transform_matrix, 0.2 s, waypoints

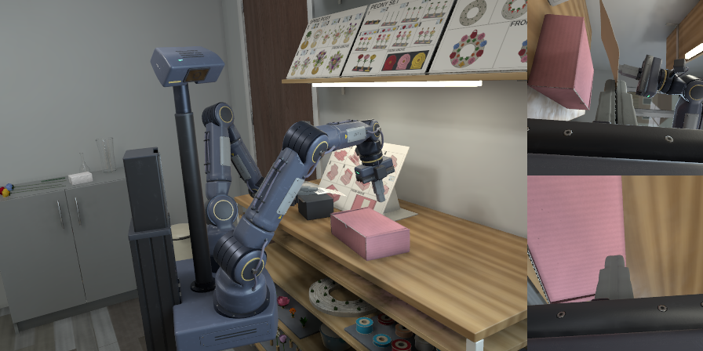R 549 -34 152, 21 1 -98, 98 6 21, 0. L 401 180 140, 75 -66 1, -1 0 100, 0. Base. Camera -84 -1265 579, 20 95 -24, 97 -23 -8
right matrix: -0.059 0.976 0.209 0.549 0.998 0.058 0.011 -0.034 -0.002 0.209 -0.978 0.152; gripper: 0.000
left matrix: 0.659 -0.011 0.752 0.401 0.753 0.003 -0.659 0.180 0.005 1.000 0.010 0.140; gripper: 0.000
base: 0.000 0.000 0.000

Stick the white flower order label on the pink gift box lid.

right matrix: -0.059 0.976 0.209 0.549 0.998 0.058 0.011 -0.034 -0.001 0.209 -0.978 0.152
left matrix: 0.646 -0.008 0.763 0.424 0.763 0.004 -0.646 0.116 0.002 1.000 0.009 0.141
